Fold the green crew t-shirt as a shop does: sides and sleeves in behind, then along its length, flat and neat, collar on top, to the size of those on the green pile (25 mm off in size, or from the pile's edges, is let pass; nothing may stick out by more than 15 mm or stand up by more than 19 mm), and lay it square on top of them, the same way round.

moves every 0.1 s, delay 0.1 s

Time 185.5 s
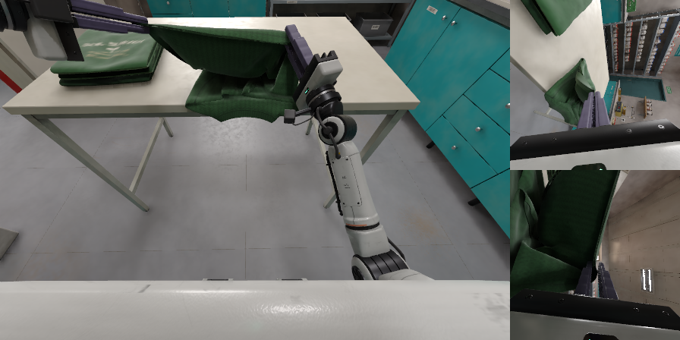C555 R521544381466462586514407465015e562604259 L444535363554538575508409540003e365527253 E500555

R505501501500501500500
hold
R500500500
hold
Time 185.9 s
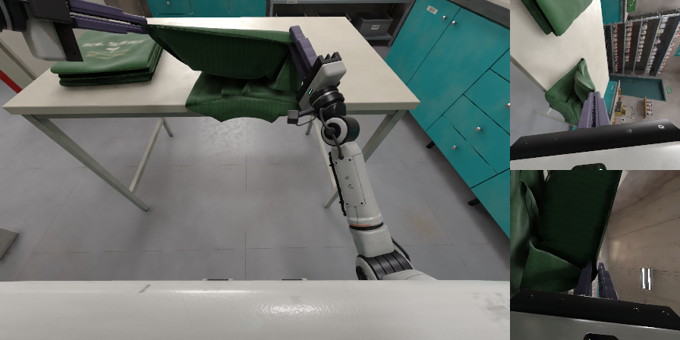C555 R522544381467462586513407465015e562604258 L444535363554538575508409540003e365527253 E500555

hold
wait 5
R504500500
R508499501
R514499502499501500500
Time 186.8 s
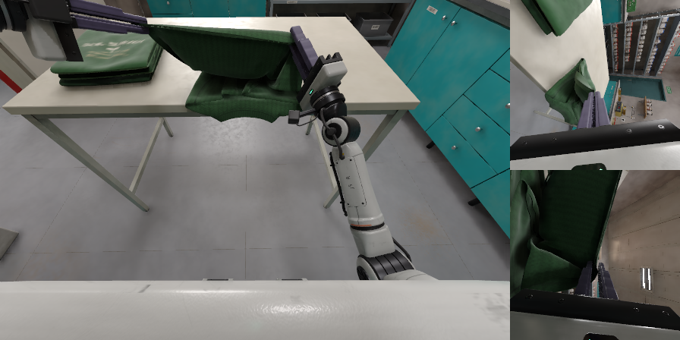C555 R524544381467462586513407465015e564604259 L444535363554538575508409540003e365527253 E500555

R518499503
R519499503499501500500
R520498503
R520498502500501500500
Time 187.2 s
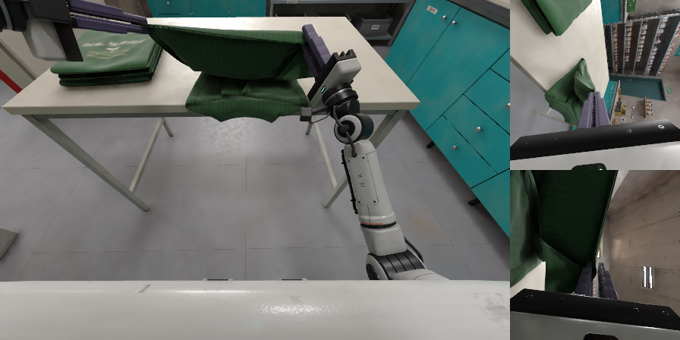C555 R532543383468464587513407466015e569603259 L444535363554538575508409540003e365527253 E500555

R520499503
R520499503499501500500
R519499503499502499500
R519498503
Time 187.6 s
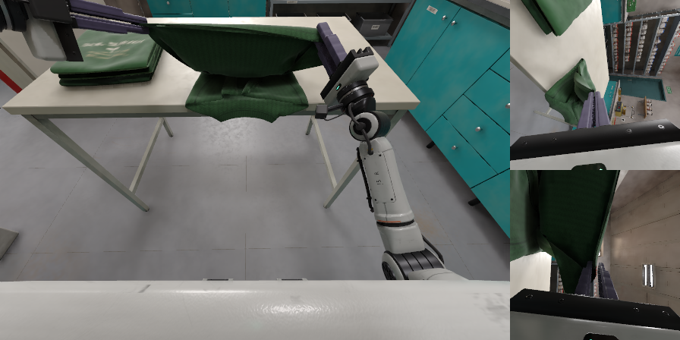C555 R541543384469465588511406467015e576601259 L444535363554538575508409540003e365527253 E500555

R519499503499501500500
R515499502499501500500
R510499501
R506500501
